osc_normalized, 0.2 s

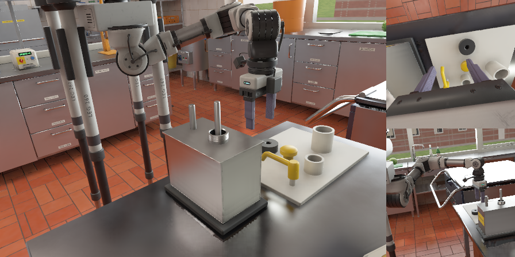R 708 130 1047, 0 0 -100, -16 99 0, 74. Camera 1186 -376 1330, -77 49 -40, 56 83 -7

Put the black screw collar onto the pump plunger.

[-0.066, 0.185, -0.169, 0.008, -0.011, 0.211, -0.34]
